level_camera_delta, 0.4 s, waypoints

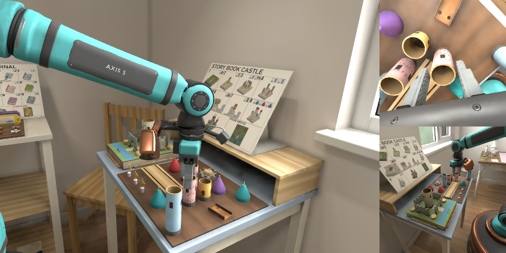R 14 335 614, 0 100 0, -11 0 -99, 44. Camera 415, 1 29 96, 100 -4 0

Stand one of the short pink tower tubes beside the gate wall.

R500500500500500500494
